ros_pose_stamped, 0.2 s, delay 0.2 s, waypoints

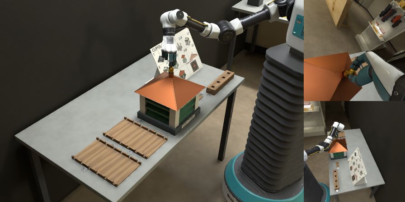R 616 -314 342, 2 -2 -100, 47 88 -1, 17, tips 15 28 124, 24 60 125, 7 60 125, -10 43 56, -22 42 51. Base. Camera 1499 984 1222, -41 -70 -58, -86 50 1
pose: {position: {x: 0.6156, y: -0.3144, z: 0.3418}, orientation: {x: 0.241, y: 0.970, z: -0.006, w: 0.010}}
gripper: {position: 0.0168}
thumb: {thumb_x: 0.0150, thumb_y: 0.0282, thumb_z: 0.1242}
index: {index_x: 0.0243, index_y: 0.0601, index_z: 0.1249}
middle: {middle_x: 0.0069, middle_y: 0.0599, middle_z: 0.1252}
ring: {ring_x: -0.0103, ring_y: 0.0431, ring_z: 0.0557}
little: {little_x: -0.0221, little_y: 0.0420, little_z: 0.0510}
base: {forward: 0.0000, left: 0.0000, turn_left: 0.000}

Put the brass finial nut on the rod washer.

pose: {position: {x: 0.6157, y: -0.3143, z: 0.3366}, orientation: {x: 0.241, y: 0.970, z: -0.005, w: 0.010}}
gripper: {position: 0.0019}
thumb: {thumb_x: 0.0162, thumb_y: 0.0447, thumb_z: 0.1194}
index: {index_x: 0.0226, index_y: 0.0534, index_z: 0.1229}
middle: {middle_x: 0.0059, middle_y: 0.0509, middle_z: 0.1211}
ring: {ring_x: -0.0106, ring_y: 0.0425, ring_z: 0.0559}
little: {little_x: -0.0214, little_y: 0.0412, little_z: 0.0507}
base: {forward: -0.0001, left: 0.0008, turn_left: 0.000}
